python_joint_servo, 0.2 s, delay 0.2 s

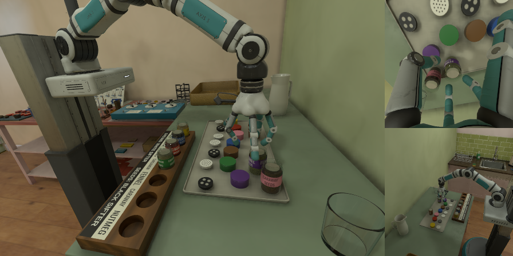R joints 17 61 64 0 54 -35, 714 -193 129, 0 0 -100, 95 31 0, 65, tips 0 -40 147, 113 -37 129, 23 33 146, -24 33 147, -113 -37 129. Torso joints 871. Base. Camera 646 -690 390, -19 90 -40, 98 17 -9
arm.servo_j([0.291, 1.073, 1.125, 0.007, 0.941, -0.608])
arm.gripper.move(0.065)
arm.move_thumb(0.000, -0.040, 0.147)
arm.move_index(0.113, -0.037, 0.129)
arm.move_middle(0.023, 0.033, 0.146)
arm.move_ring(-0.024, 0.033, 0.147)
arm.move_little(-0.113, -0.037, 0.129)
torso.move(0.871)
base.move(0.000, 0.000, 0.000)

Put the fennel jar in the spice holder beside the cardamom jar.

arm.servo_j([0.273, 1.187, 0.928, 0.002, 1.027, -0.587])
arm.move_middle(0.024, 0.033, 0.146)
